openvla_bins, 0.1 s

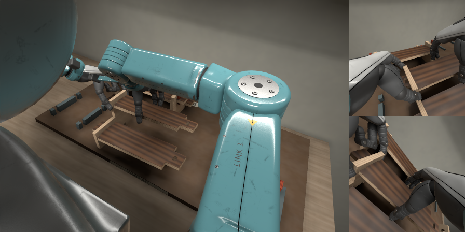R -74 -20 649, 5 80 60, 43 -56 71, 81, tips 18 -5 125, 21 92 126, 3 91 126. L -178 -54 691, 47 82 33, -48 54 -69, 46, tips 16 -4 125, 16 -84 125, 7 -45 62. Camera 547, 8 -75 -65

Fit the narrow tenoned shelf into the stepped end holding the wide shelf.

128 128 128 128 128 128 243 127 128 128 128 130 128 128 129 128 128 128 128 128 128 128 82 128 128 128 128 128 128 128 128 128
